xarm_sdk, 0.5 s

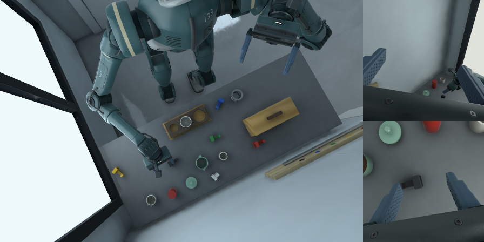R 543 -267 104, 44 9 -90, 18 -98 -1, 68. L 359 123 577, 76 -64 -7, -64 -74 -20, 110. Base. Camera 504 -159 1213, -11 3 -99, 33 94 -1
right.set_servo_cartesian([543.4, -267.4, 104.2, -179.5, -26.5, 10.2])
right.set_gripper_position(528)
left.set_servo_cartesian([358.7, 122.9, 576.6, -108.9, -77.5, -111.5])
left.set_gripper_position(850)
base.move(0.0, 0.0, 0.0)

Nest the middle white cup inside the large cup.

right.set_servo_cartesian([628.9, -355.1, 100.8, -180.2, -28.2, -3.0])
base.move(-0.3, -0.1, 0.0)
